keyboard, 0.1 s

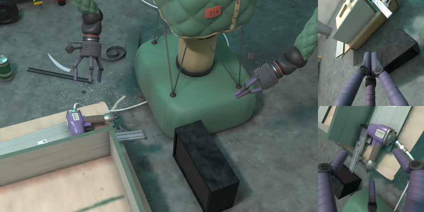R -235 1322 1290, -5 70 -72, -97 15 22, 91. L 317 1267 1181, -83 47 -31, -20 27 94, 2. Camera 1501, 2 75 66, 100 -3 0

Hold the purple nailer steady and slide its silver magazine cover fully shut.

R> d4 f13 s5 i3 q1 j1 x5 L> a21 f13 w3 k1 e1 l3 x2
